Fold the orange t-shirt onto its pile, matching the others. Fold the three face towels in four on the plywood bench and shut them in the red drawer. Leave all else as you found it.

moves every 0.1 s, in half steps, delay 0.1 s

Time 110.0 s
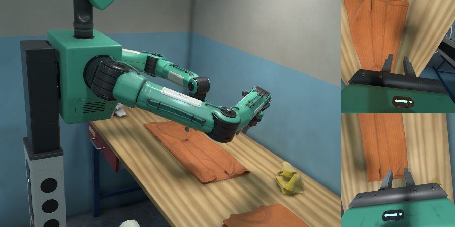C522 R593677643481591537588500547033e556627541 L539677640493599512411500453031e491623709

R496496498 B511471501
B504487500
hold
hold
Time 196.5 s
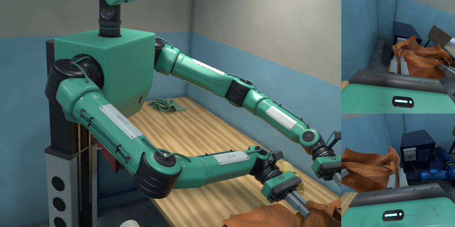C522 R608657471559530425421505439008e502624457 L646652492532530410406495465007e579621619

R480526538503500501500 L478524538
R479526540 L478524538503502501500
R479524540 L476524539
R478526538e508514520 L476522539502500499500
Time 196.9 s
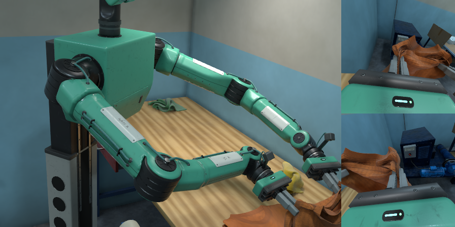C522 R605662479559532426421505439008e502628460 L642658500531531410406495466007e579623629

R480526538 L478526538
R481528533503500501500 L481524533
R482530531 L480528529501502502500
R482530531 L480528529
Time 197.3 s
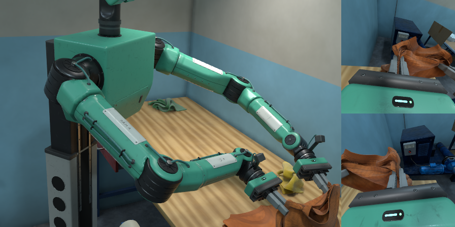C522 R601669487559532426421505439008e503632464 L639664508531532411406495465007e578625637

R482530531 L480528531502500499500
R482530531 L481528533502500499500
R482528531 L480526529
R483530533503500501500e505516524 L480530531
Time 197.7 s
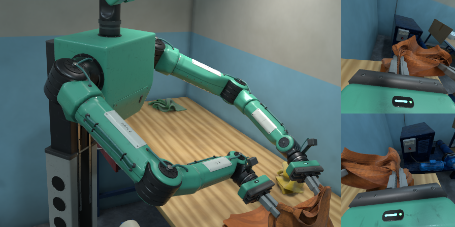C522 R597676494559533426421505439008e503637468 L635671515531533411406495466007e576629644

R486522523 L484518522
R492508509 L490506509
L496498499502500499500
hold
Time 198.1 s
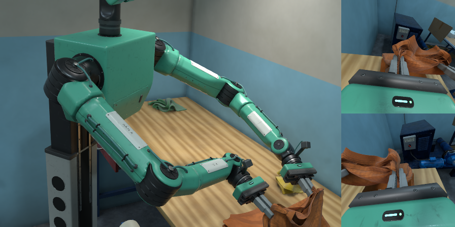C522 R595680499558534426421505439008e503639471 L633676519531533411406495466007e573633648

hold
hold
hold
hold
hold
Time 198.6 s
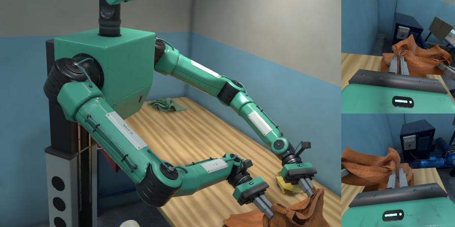C522 R595680499558534426421505439008e503639471 L633676519531534411406495466007e574632648

L496496499
R495502504 L493500504
R490512514 L490510514
R486520523499502498500 L486520523
R486524528 L483522526497500499500
R486524528497500499500 L483522526e478536517
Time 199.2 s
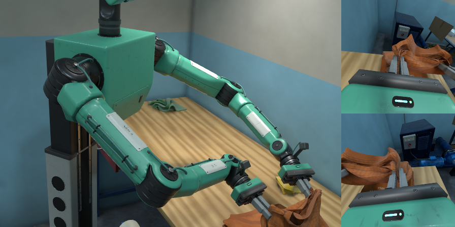C522 R594683501558534426420505440008e503641473 L632679522531534411406495466007e572634650

R485524526 L485522526e478532515
R485526526 L484522524e475534514
R487524525 L482524524e473538513
R485524526 L485522526e473538513
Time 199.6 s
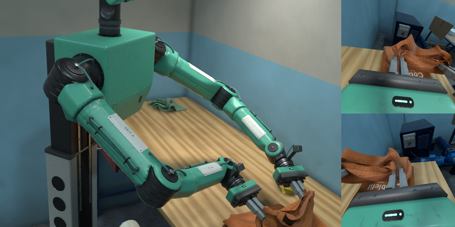C522 R591689507558533426420505440008e503645477 L629684528531533411406495465007e568641655

R485524526 L487522525497500499500e471536513
R487524525 L485522526e472534511
R487522525 L484522524e472532511
R484522524 L486520523
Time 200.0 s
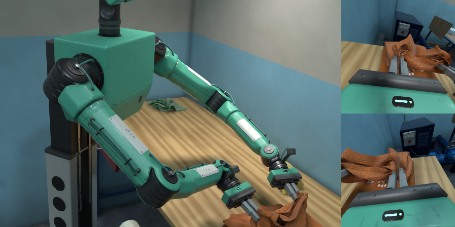C522 R589694513558533426420505440008e503649482 L627690533531532411406495465007e562647659

R486522523 L486520523
R487522525499500498500 L486522523
R487522525 L484522524
R486522523e501510523 L486520523
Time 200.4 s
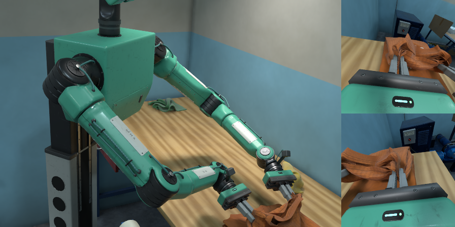C522 R587700518558532426420505440008e502652487 L624695539531532411406495465007e556653662

R486522523e503508522 L487520525
R486522523 L486520523
R486518523503500501500 L486518521503500501500
R486514523505500503500 L488514521504500501500
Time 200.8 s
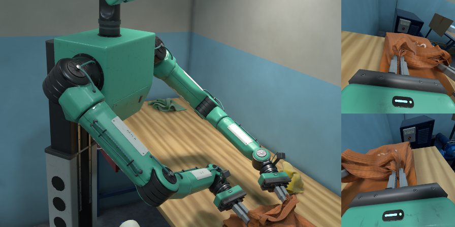C522 R584705523558532425420505440008e502655492 L622700544531532411406495465007e551657665

R488514521505500503500 L489514520504502501500
R488512516503500503500 L490512516504502501500
R492506509 L492504509503500501500
hold
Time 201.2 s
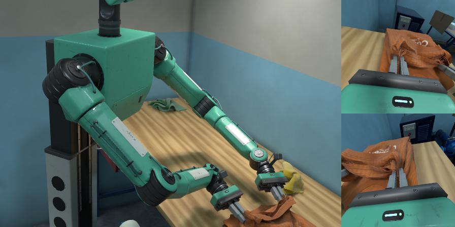C522 R582708528558535426420505440008e501657495 L620704548530535411406495466007e550657668

hold
L497498499
hold
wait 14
R495500504503500501500 L495500504503500501500
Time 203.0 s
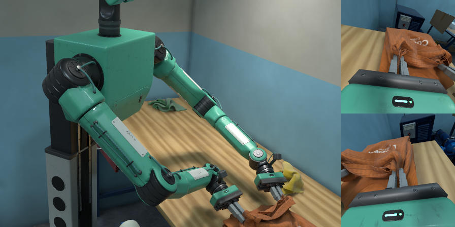C522 R582708528558535426420505440008e501657495 L620704549531535411406494465007e550656669

R492500509504500501500 L492504509504500501500
R493500511505500503500 L493504511504500501500
R492500509505500503504 L493506511505500503505
R490500503 L499502509
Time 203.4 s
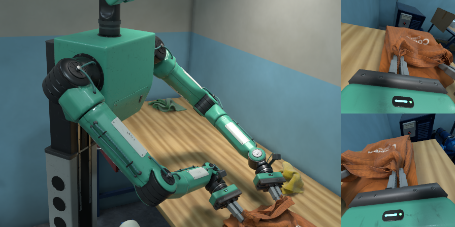C522 R581709530558537427420506440008e501657496 L619705550530537412406494465007e551655670

R489500497502500499511 L502500506500502500513
R490498495 L505498503
R489498493500500500512 L504498501500500500512
R489498493 L507496502
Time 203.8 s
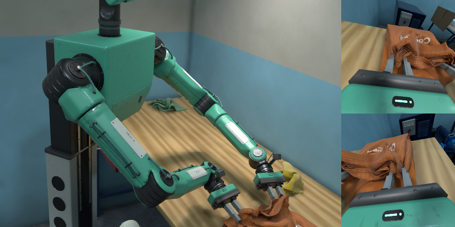C522 R580709530558539428420506440023e500658495 L619706552530538412406494466023e550655671

R489498493500500500511 L506498505502500499511
R488498495 L506496505
R489498497 L504496507
R485494507 L498494513
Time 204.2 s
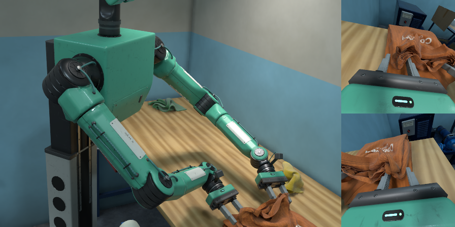C522 R578709529558539428421506440046e499658493 L621706552530539413406494465046e551654670

R483490518503502501500e504496505 L490492522503500501500
R482486524505500503500 L487490527505500503500
R482486524505500503500 L487488527505500503500
R482488522505500503500 L485490526e508472525
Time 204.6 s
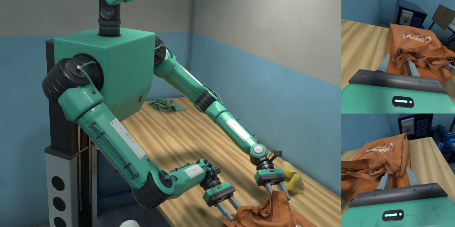C522 R575707532557541429420506440046e499658493 L620705557529541414406494465046e551651675

R482486522505500503500 L484488524505500503500e514466525
R486474517513500507500 L488476516515500508500e541432519
R490460514523500512500 L490464509523502512500
R494452508525500513500 L492456509525500513500
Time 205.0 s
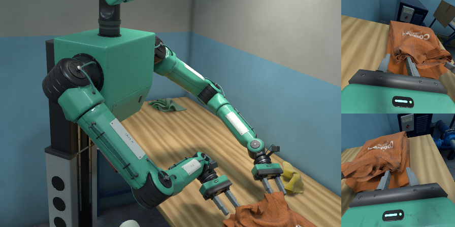C522 R572704537556546431420507440046e499658493 L618702562528547416407492465046e556641680

R492454507525502513500 L491458511528500514500
R492454509525502513500e503490482 L492456513528500514500
R492456509525500513500e503488484 L489460512526500515500
R495472504515500508500 L492476507516500510500
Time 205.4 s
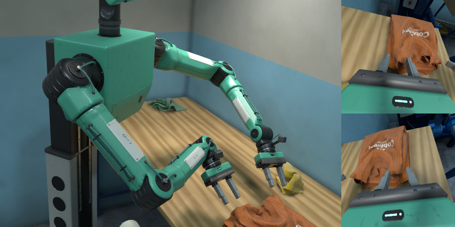C522 R571694539550564442419510442046e499657488 L617693564523564426407490463046e567620681

R496490501
hold
hold
R497498499 L496496499
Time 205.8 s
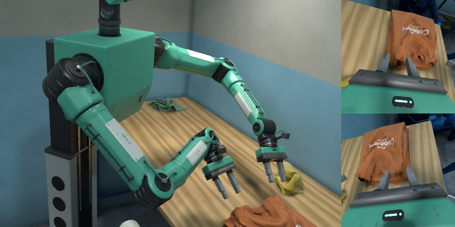C522 R570691540547570446419511443046e499656487 L617691565520570431408489463046e568617681

hold
R497498497
hold
hold
